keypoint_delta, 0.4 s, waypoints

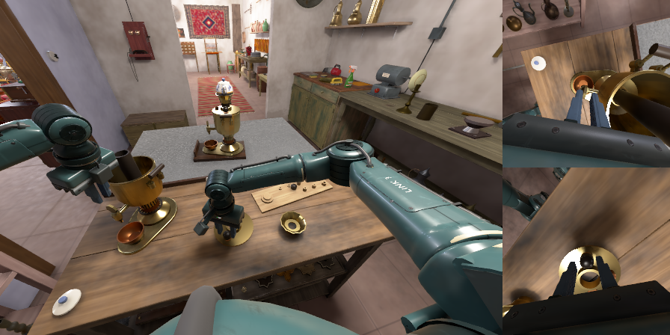R -79 498 299, 0 100 -1, -96 1 29, 36. L -396 330 303, -24 97 6, 21 0 98, 15. Base. Head -14 38. Camera 550, 0 62 79, 100 0 0

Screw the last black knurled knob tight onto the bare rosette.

R528468524498500494503500508 L500501500500499499500499499 B500500500
